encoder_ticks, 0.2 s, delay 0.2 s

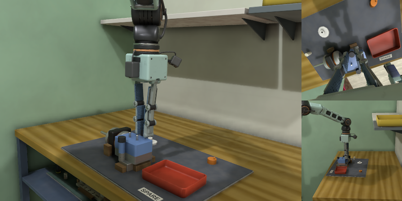R joints 13 39 46 90 -30 64 -134, 535 162 94, 0 -1 -100, -10 -100 1, 23. Torso joints 302. Base. Camera 95 -313 288, 68 71 -19, 72 -69 3
2201,2490,2572,3076,1702,2778,518,23,302,0,0,2048

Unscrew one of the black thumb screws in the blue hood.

2190,2484,2553,3076,1717,2772,586,30,302,0,0,2048
